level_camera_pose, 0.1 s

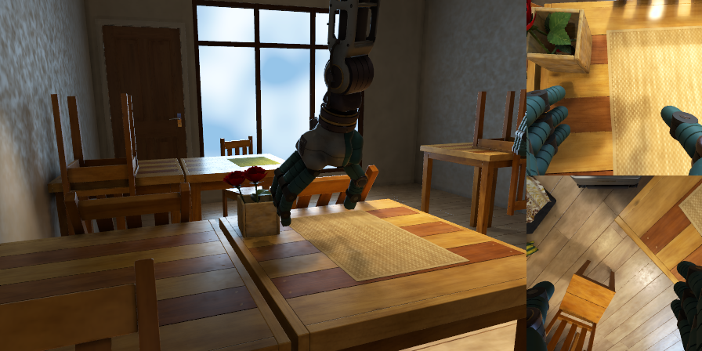R 743 106 845, 0 100 0, -89 0 46, 202, tips 0 -119 232, 37 116 235, 0 116 235, -37 116 235. L 134 254 904, -11 90 42, 97 0 26, 160, tips 0 96 232, 37 -93 235, 0 -93 235, -37 -93 235. Camera 1157, 0 19 98, 100 2 0
R686527461500600500411500546202t500500500i500500500m500500500r500500500 L533564476489590542597500526160t500500500i500500500m500500500r500500500

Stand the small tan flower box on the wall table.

L524560475487584553597499525160
